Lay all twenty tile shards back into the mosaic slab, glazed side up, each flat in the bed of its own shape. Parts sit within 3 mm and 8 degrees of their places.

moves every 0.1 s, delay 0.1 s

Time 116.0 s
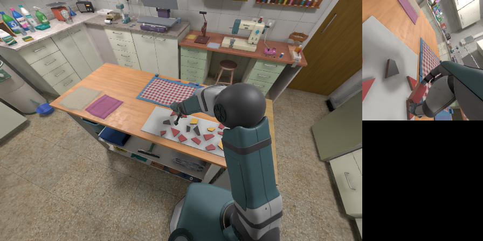C553 R497659387518595524436493576031t515515624i516578625m506544568e529547296 E519553

R562498525502513501500
R562499525502513501500
R562500524502513501500
R563500524502513501500
R562500524502513501500
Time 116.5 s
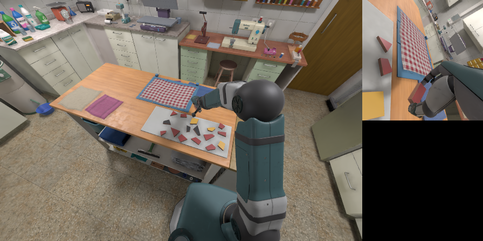C553 R530659400521595522457489589031t515515624i516578625m506544568e541548301 E519553

R562500524502512501500
R562500524502512501500
R562500524502511501500
R562501524502511500500
R562502523502511500500
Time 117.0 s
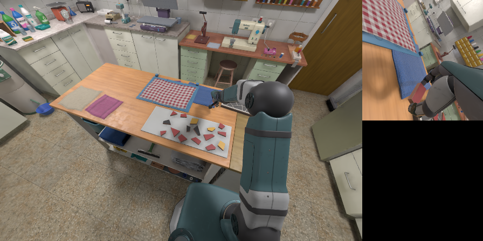C553 R562659413524595519478486597031t515515624i516578625m506544568e553554307 E519553

R562503523502510500500
R561504523502510500500
R561505524503510500500
R559507523503509500500
R553509520502508500500
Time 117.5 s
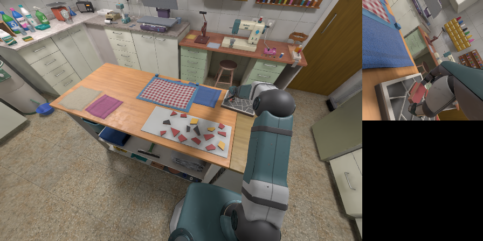C553 R595661425526595518497482598031t515515624i516578625m506544568e566566315 E519553

R545509517502506500500
R532509512502504500500
R520508508501503500500t501505500i499496500
R510505504
hold
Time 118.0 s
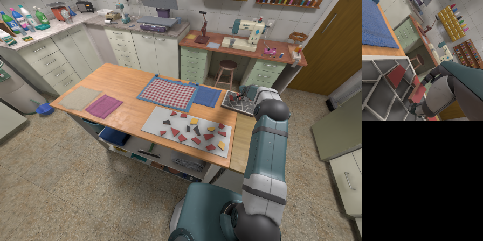C553 R613666432527595517506481598031t516515624i515579626m506544568e575581320 E519553

R500500499501500499500
hold
hold
R499502501500498498500
R498505501500497496500t500503500i501497500
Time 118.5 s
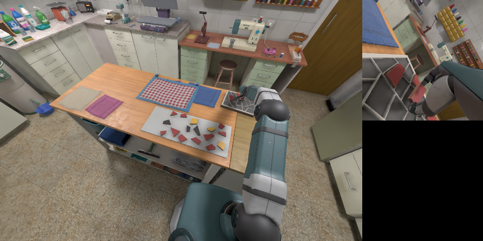C553 R614666432528594518505480598031t516515625i514579626m506544568e575581320 E519553

R499508500500498497500t500502500m500500501
R500509500500499499500i501498500
R500506500m500500502
hold
hold
